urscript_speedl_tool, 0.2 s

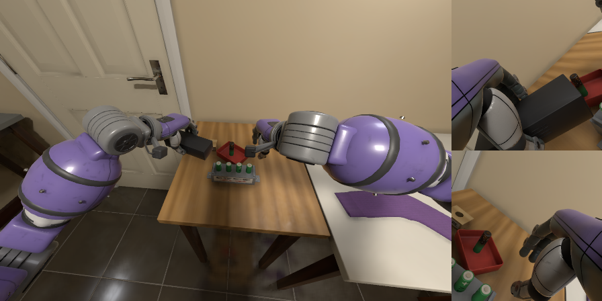R 101 308 327, -1 97 26, -5 -26 96, 36, tips 15 22 125, 23 72 125, 6 72 125, -10 40 66. L -117 313 360, 14 94 30, -41 33 -85, 51, tips 15 -12 124, 21 -77 126, 4 -78 125, -13 -79 121. Camera 451, 0 70 72, 100 0 0

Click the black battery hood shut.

speedl(in_tool([-0.209, 0.034, -0.027, -0.04, -0.05, 0.20]), a=5) # right
rq_move(162) # right
set_thumb([0.000, 0.000, 0.000]) # right
set_index([0.000, 0.000, 0.000]) # right
set_middle([0.000, 0.000, 0.000]) # right
set_ring([0.000, 0.000, 0.000]) # right
speedl(in_tool([0.156, -0.030, 0.010, -0.02, -0.05, -0.33]), a=5) # left
rq_move(160) # left
set_thumb([0.000, 0.000, 0.000]) # left
set_index([0.000, 0.000, 0.000]) # left
set_middle([0.000, 0.000, 0.000]) # left
set_ring([0.000, 0.000, 0.000]) # left
